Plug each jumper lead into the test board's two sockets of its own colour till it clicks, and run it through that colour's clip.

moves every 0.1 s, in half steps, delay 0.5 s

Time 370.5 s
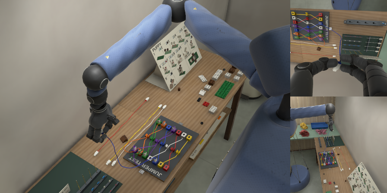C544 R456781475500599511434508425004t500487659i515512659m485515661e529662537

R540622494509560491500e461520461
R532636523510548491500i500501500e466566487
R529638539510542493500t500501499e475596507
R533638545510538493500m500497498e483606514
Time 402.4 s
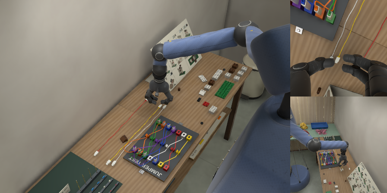C544 R517853595503600503403502524019t500478658i515520660m485520660e612723574

R495512491
R490530487
R492534488500498500500
R496526494
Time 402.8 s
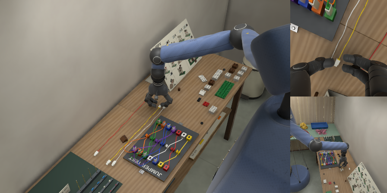C544 R517856595503600504403502524019t500478658i515520660m485520660e611725574

R507516503
R515506515
R514502517
R507508510
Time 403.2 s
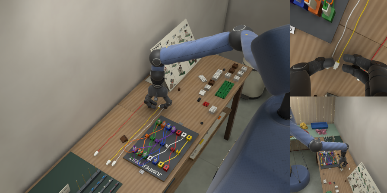C544 R515861594503600504403502524019t500478658i515520660m485520660e609728573

R503508503
hold
Rt500500501
Ri500501502
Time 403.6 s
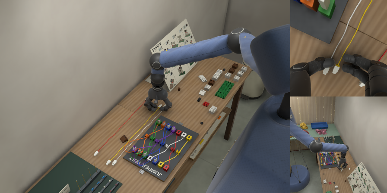C544 R517865596503600504403502523019t500478658i515520660m485520660e610729573

hold
R502506501t500500502
R503508499t500501502m500499500
R503508499t500501501i500497501m500495500
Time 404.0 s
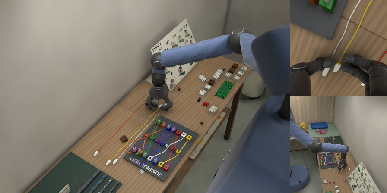C544 R517865597503600504403502523019t500478658i515519659m485520660e610730573

Rt500500501
Rm500495500
Rt500499501i500497501m500496500
Ri500497501
hold
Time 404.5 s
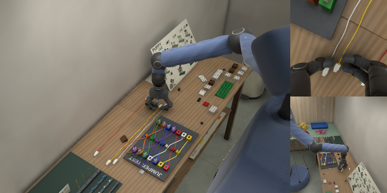C544 R517865597503600504403502523018t500479658i515519659m485519660e610730573

Rt500500501i500502501m500501500
Rt500503500i500501501m500499500
Rt500505499i500499500m500497499
Rt500507498i500497499m500495498
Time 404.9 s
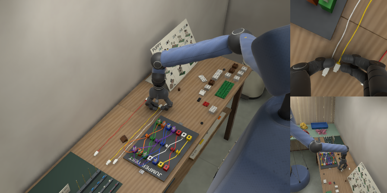C544 R517865597503600503403502523014t500478657i515516659m485514660e609730573

Ri500496499
Ri500497500m500496498
R501496498t500505499
R501484498i500498500
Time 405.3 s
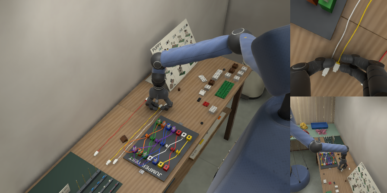C544 R518865597503600504403502523012t500479657i515515658m485513659e609730573

R501468498t500505499m500494498e502482505
R499452497t500505498i500498500m500493498
R500458496t500506498i500498500
R502478496i500498500
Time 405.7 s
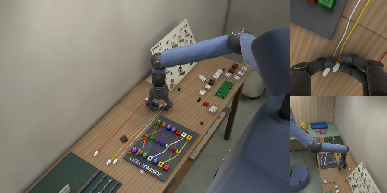C544 R518865597503600504403502523008t500482656i515512657m485512659e610730573

Ri500498500m500492497
Rt500506497i500498499
hold
hold
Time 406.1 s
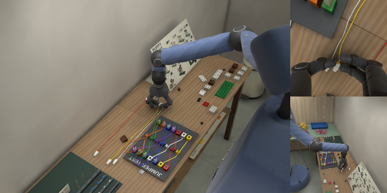C544 R518859597503600504403502523006t500483657i515510658m485512660e612725574

R497466492
R492434483503502503500t500506497i500498500
R482410466510510513500
R474402445518518528500i500499500e573470508
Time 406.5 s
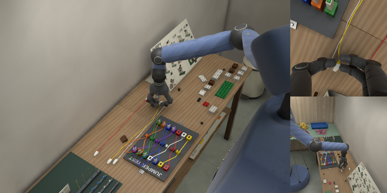C544 R518858597503600504403502523005t500483658i515509658m485512661e612725574

R468402429525526542500t500506498e597478503
R463406420528530552500t500505498m500492497e606496497
R462410418525530557500m500493497e598506491
R460412417522530560500t500504498i500500501m500493497e586512488
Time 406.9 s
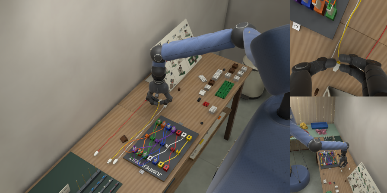C544 R516849595501600506403499525005t500483658i515509658m485512661e617721575

R462420422518526558500t500503498i500501501e576522486
R466428428515522555500t500503499m500494498e566528483
R472438440512516547500t500502499e556530483
R480454456508512536500i500501500m500495498e546528485
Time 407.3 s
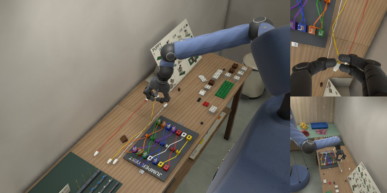C544 R509828581473593527415464539005t500483659i515508658m485512662e637717575

R484468467507508529500e537528486
R487472470507506525500e535532485
R487472470505506524500e532544481
R485470469505506524500i500501501e527554479
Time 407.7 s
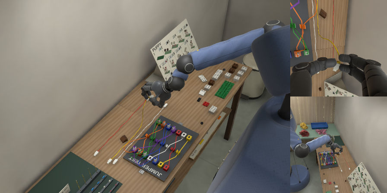C544 R500811566446572545445430546005t500483659i515509659m485512662e648722573

R487474466505504524500t500502499e517562477
R490480463504504526500e506568476
R492484464504506526500e494578473
R493484462503506523500m500496498e486588468
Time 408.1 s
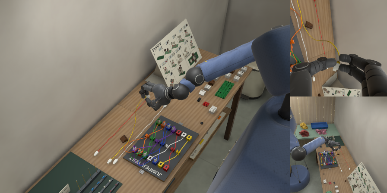C544 R497804559437558551463419546006t500483659i515510659m485512662e654729570

R491484461503506523500e481594463
R491486461504506526500e477600457
R494490445502508529500e469614447
R498498420498510534500
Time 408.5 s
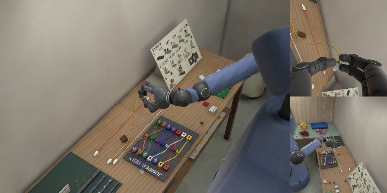C544 R494798552430546554479414546006t500482659i515511660m485512662e655743565

R501506404495510537500
R507516391490510537500
R511526380486510536500e466620404
R515534378485510535500e472608405
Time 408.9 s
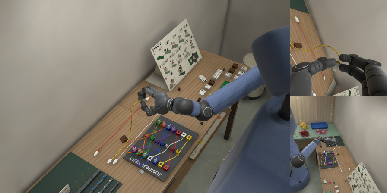C544 R492794544425534557496412547006t500482659i515511660m485512662e650763557

R517538383484508532500e493598396
R530556402480506530500e526576407
R546578422477506532500e550550426
R558594447474504528500e562524453
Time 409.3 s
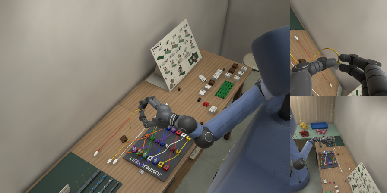C544 R493796523422519559521418554006t500482659i515511660m485512662e642789539

R565602467474502524500e564504474
R566604479473502521500e560496483
R563600482473502521500e555496480
R543586486480502515500e551506468
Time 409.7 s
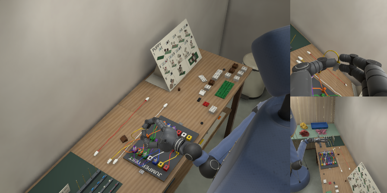C544 R499805501421510561541435564006t500482659i515511660m485512662e645805520

R521568492490502507500e551512455
R509540495e536510463
Re517502486
hold
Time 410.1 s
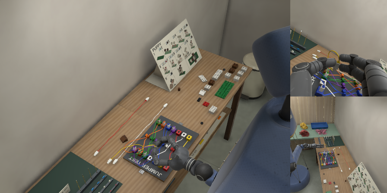C544 R512827495421508561553457573006t500482659i515511660m485512662e657806514

R498498499
hold
hold
hold
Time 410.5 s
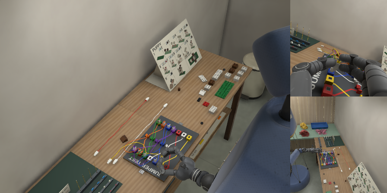C544 R517840493422507562556465575006t500482659i515511660m485512662e664809506

R499504497e509500495
R499510497t500506496i500497498m500493496e515502487
R499518497t500513493i500492495m500488493e516504483
R499522497t500519488i500487492m500482489e517504481
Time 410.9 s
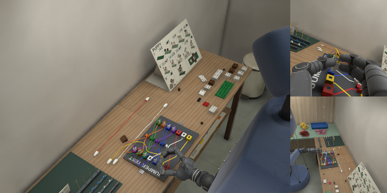C544 R517840494422508562556465575006t500482659i515511660m485512662e664809506

R498524499t500520487i500487493m500480488e515506480
R501524498t500520487e514504482
R501512498t500520487m500477487e510502491
R501504498i500496498e507498499
